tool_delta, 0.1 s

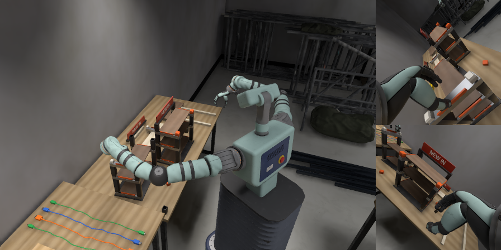R 237 1004 1615, -5 98 -21, -97 1 24, 36, tips 13 17 104, 18 64 105, 3 67 105. L -330 1038 1114, -1 100 3, -21 2 -98, 42, tips 12 -13 105, 19 -67 106, 3 -67 105. Base. Camera 1336, 1 59 81, 100 -1 0

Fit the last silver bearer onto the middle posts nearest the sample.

R504504508500501496508t500494500i500503500m500501500 L503477491500500504502t500502500i499499500m500499500 B500500500
